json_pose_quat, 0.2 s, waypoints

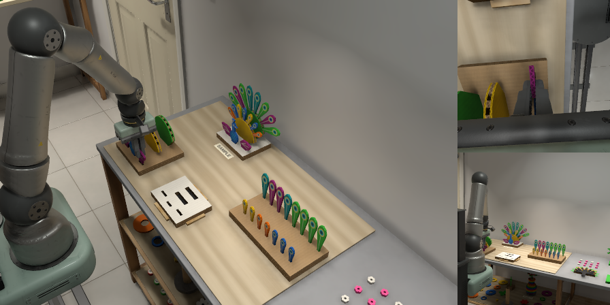R 388 155 73, 0 0 -100, -100 1 0, 5. Camera 12 -855 971, 43 62 -65, 82 -58 0
{"arm": {"position": [0.388, 0.155, 0.073], "rotation": [0.000, 0.705, -0.710, 0.002], "gripper": 0.005}}

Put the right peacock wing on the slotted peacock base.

{"arm": {"position": [0.388, 0.127, 0.087], "rotation": [0.001, 0.704, -0.710, 0.002], "gripper": 0.006}}
